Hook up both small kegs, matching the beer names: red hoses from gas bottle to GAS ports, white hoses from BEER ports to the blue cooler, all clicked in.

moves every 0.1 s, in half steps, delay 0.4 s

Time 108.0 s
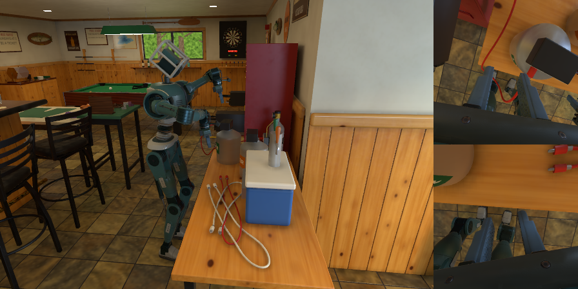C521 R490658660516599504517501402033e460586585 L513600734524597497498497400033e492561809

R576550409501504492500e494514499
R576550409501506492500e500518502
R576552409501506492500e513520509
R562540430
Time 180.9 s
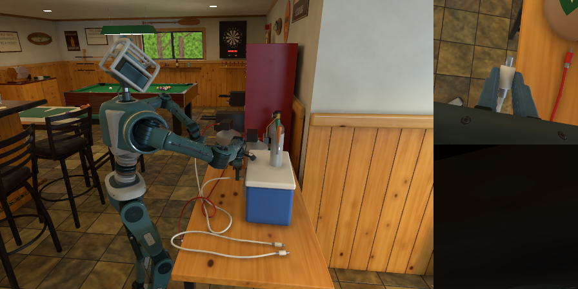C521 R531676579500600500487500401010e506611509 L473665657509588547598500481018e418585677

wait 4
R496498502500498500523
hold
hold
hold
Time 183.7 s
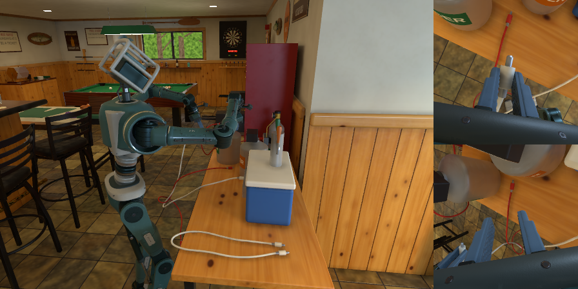C521 R529611620504583556541549424033e509592520 L481628657538592503507500400018e393570686

hold
hold
hold
hold
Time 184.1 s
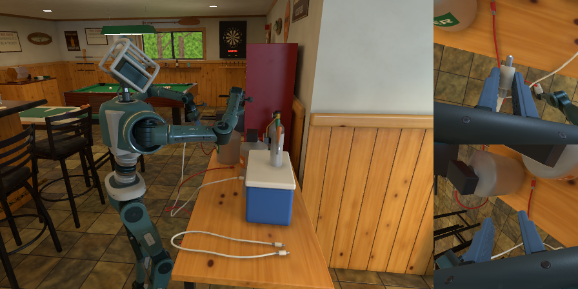C521 R528602626499577563546556432033e509589526 L478627654536593497492499400018e390569687

hold
hold
hold
hold
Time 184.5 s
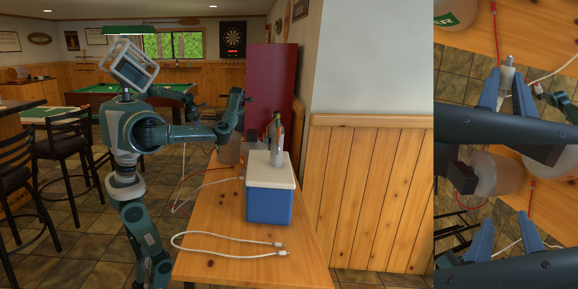C521 R528602626499577563546556432033e509589525 L478627654536593497492499400018e390569687

hold
hold
hold
hold
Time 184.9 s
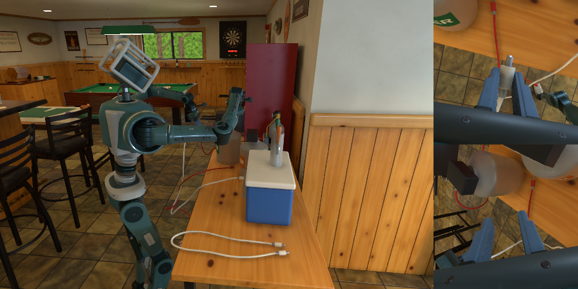C521 R528602626499577563546556432033e509590525 L478627654536593497493499400018e390569687

hold
hold
hold
hold
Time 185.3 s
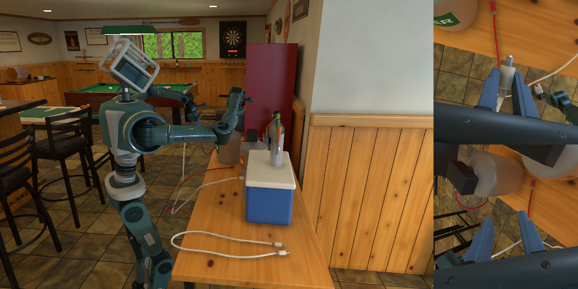C521 R528602626499577563546556432033e509590525 L478627654536593497493499400018e390569687

hold
hold
hold
hold
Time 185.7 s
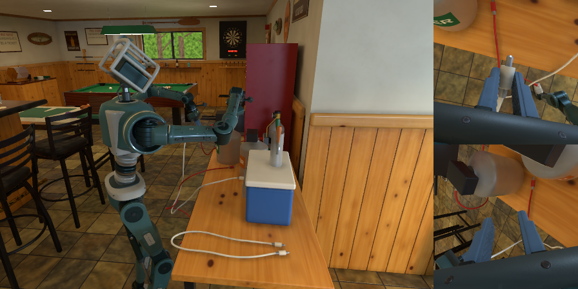C521 R528602626499577563546556432033e509590525 L478627654536593497493499400018e390569687

hold
B500501500
B502505499
B505510498
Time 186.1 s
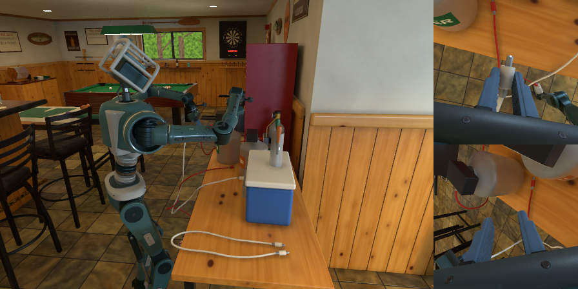C521 R528602626499577563546556432033e509590525 L478627654536593497493499400018e390569687

B508516497
B510522496
B512527495
B513530494
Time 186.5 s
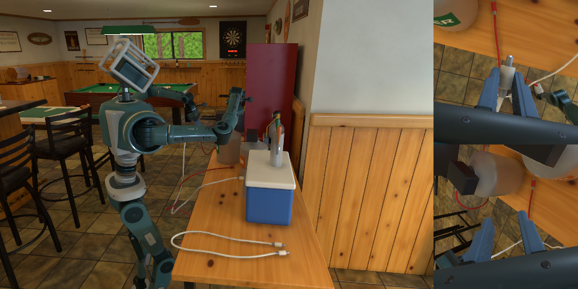C521 R528602627499577563546557432033e509590526 L478627655536593497492500400018e390569687

B515533494
B516535494
B517537494
B517537493
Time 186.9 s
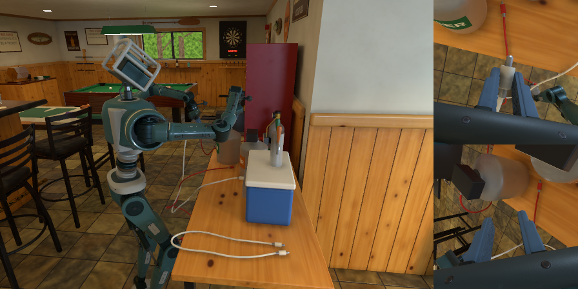C521 R528602636500577563545557431033e507590534 L479627665536593496491500400018e391569697

B516536493
B515534494
B514531494
B513528495
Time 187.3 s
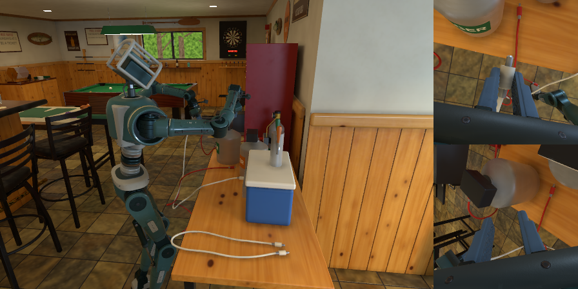C521 R528602650501577563544556430033e506590548 L479627680536593496489499401018e392569713

B511524496
B508519497
B506513497
B503507498
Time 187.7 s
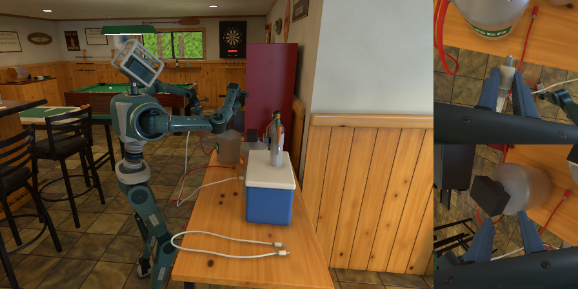C521 R528602663502577563543556429033e504590562 L480627694536593495487499401018e393569729

hold
hold
hold
hold
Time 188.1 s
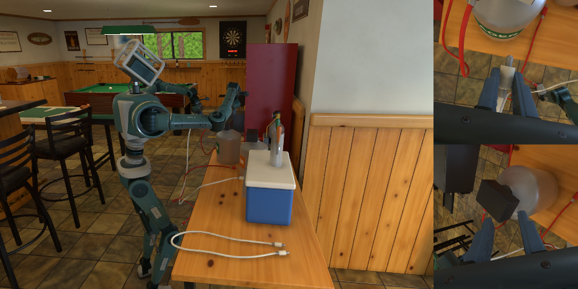C521 R529602670503578563542556429033e503590570 L480627701536593494486499401018e394569738

hold
R497554491494510491505
R493608481487522484500
R493634478483526482500
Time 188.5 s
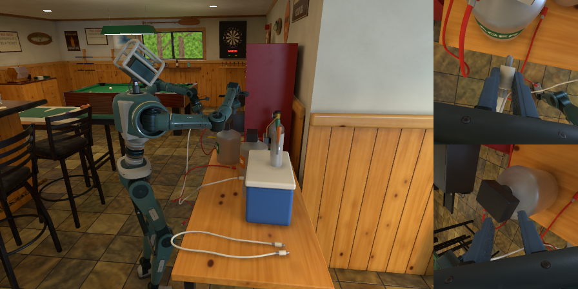C521 R529602669503577563542556429033e503589570 L480627701536593495486500401018e394569739

R493630478483526482500
R493630478482524483500e493540488
R492630480481524485500e492538502
R492630483479522489500
